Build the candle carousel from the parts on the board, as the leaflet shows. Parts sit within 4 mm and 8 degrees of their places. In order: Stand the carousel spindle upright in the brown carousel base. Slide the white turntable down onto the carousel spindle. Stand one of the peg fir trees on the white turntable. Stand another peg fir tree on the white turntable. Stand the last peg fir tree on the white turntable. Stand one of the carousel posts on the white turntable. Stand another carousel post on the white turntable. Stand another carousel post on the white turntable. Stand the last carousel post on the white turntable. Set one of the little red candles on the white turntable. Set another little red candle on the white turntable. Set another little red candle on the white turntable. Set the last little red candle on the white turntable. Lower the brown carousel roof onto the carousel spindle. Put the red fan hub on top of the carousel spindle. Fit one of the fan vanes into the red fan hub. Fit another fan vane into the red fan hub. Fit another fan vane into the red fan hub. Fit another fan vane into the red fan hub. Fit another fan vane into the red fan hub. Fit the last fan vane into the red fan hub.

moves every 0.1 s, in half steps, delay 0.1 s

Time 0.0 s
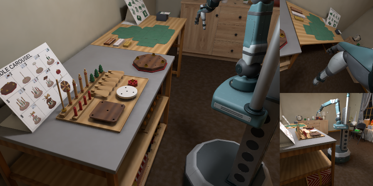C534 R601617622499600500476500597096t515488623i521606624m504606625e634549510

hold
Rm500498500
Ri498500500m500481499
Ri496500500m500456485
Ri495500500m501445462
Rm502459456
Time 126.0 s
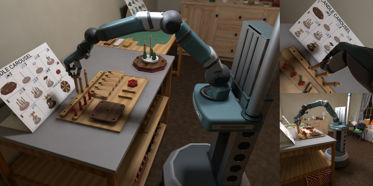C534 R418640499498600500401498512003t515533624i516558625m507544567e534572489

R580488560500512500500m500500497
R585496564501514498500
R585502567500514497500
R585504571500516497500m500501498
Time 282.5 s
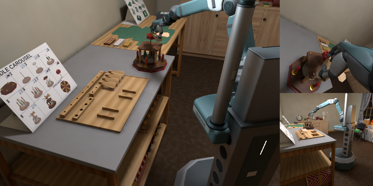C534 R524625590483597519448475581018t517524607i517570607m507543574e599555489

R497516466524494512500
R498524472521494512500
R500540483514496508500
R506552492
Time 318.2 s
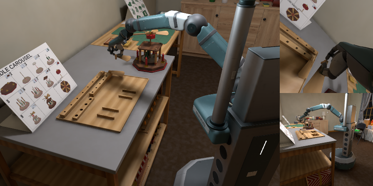C534 R466644565503599511411498545008t519530607i518561609m507544563e564578500

R586456562497520498500
R587458563496520499500
R586460565496520499500
R587460563494520498500
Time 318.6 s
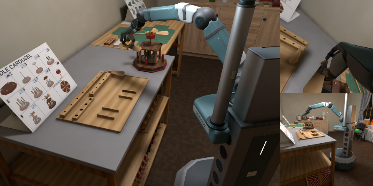C534 R484634578505600507418500557008t519530607i518561609m507544563e573572502

R589458565494522498500
R589458565496522499500
R587458563496520499500
R586462562496520499500t499510495m500501500
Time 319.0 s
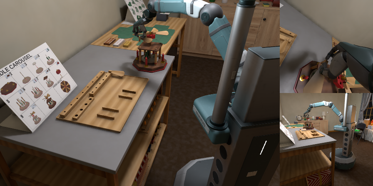C534 R503625591506600503428503570008t519530607i518561609m507544563e581569505

R581470559497520500500
R565488547498514499500
R544502531498510499500
R523506516
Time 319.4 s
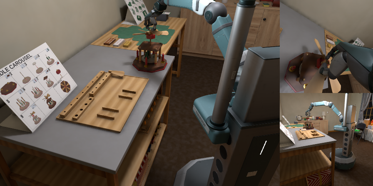C534 R519619603506600499439505579008t518530607i518561609m507545563e586569509

R508502506
hold
hold
hold
R498504499498498499500
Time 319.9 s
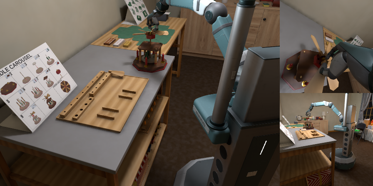C534 R522620605507600499440505580008t518530607i518561609m507545563e587570510

R498506499
R498510499498498499500
R500510497
hold
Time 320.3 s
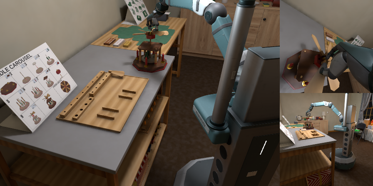C534 R521621605508600498440506580008t518530607i518561609m507545563e586570511

R500500500500500500500
hold
hold
R501506498
R501510498
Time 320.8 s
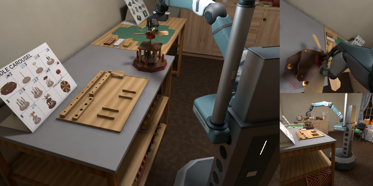C534 R521622604508600498440507579008t518530607i518561609m507545563e586570511

R500508500
hold
hold
hold
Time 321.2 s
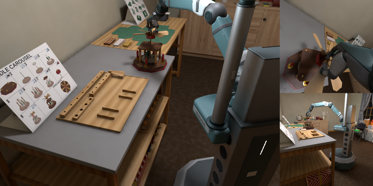C534 R521624604508600498440507579008t518530607i518561609m507545563e586570511

R500498500t499506497i501492496
R500496500t500501499i500499499
Rt500498500i500502500
R500496500t500496500i500504500
R500488500t499492500i499509500m500500502
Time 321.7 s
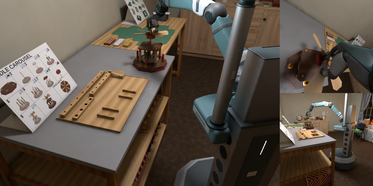C534 R521623604508600498440507579009t518529607i518562609m507545563e586570511

R502482497t499495500i499507499m500499505
R511486491t500498499m500498507
R521496483i500501499m500499507
R523506482m500500506
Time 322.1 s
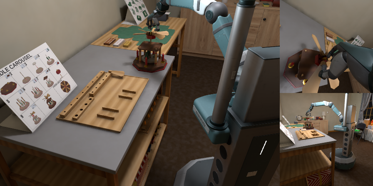C534 R523621603508600498440506580018t517524607i517570608m507543569e587569510

R519514484
R511522491500500500500
R504524498
R500504500
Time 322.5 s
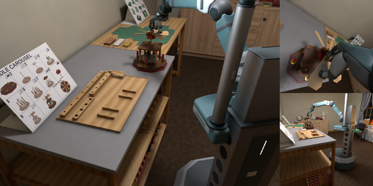C534 R526624600508600498440506580018t517524606i517570608m507544573e590565506

R500482500m500500501
R500480500
hold
hold
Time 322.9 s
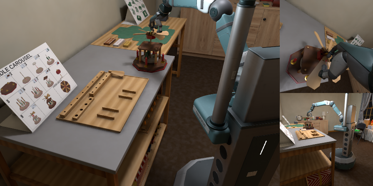C534 R526622600508600498440506580018t517524606i517570608m507544574e590565506

hold
R502500490507500505500
R505502479515500510500
R506502470520498514500
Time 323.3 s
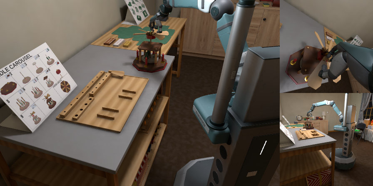C534 R526622599506600501440502580018t517524606i517570608m507544574e591564504

R506504467523498516500
R507506466525498517500
R508504464526498516500
R505504465526496516500
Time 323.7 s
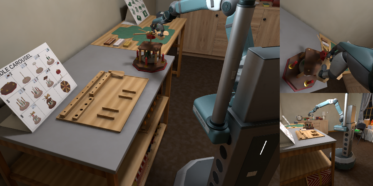C534 R527623593493598519440481577018t517524606i517570608m507544574e598556493

R504506466525498517500
R506510467525498517500
R507516469521498515500
R504534476515498510500
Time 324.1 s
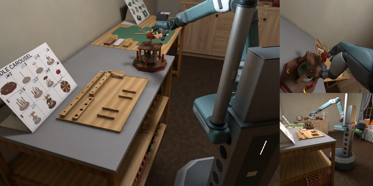C534 R528625586481591537442459570018t517524606i517570608m507544574e603552484

R505550489508500506500
R515544506503504502500
R530528521502508501500
R545512534500510500500
